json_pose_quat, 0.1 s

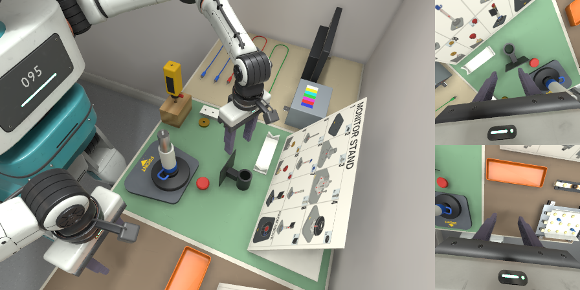R 380 -200 178, 1 0 -100, -8 -100 0, 62. L 536 177 146, -1 0 -100, -50 -87 1, 60. Base. Camera 607 -271 770, -16 55 -82, 94 33 4
{"right": {"position": [0.380, -0.200, 0.178], "rotation": [0.001, 0.999, -0.038, 0.003], "gripper": 0.062}, "left": {"position": [0.536, 0.177, 0.146], "rotation": [0.002, 0.966, -0.259, -0.005], "gripper": 0.060}, "base": [0.000, 0.000, 0.000]}

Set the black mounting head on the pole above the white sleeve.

{"right": {"rotation": [0.000, 0.999, -0.038, 0.002]}, "left": {"position": [0.563, 0.154, 0.127], "rotation": [0.002, 0.983, -0.183, 0.001]}}
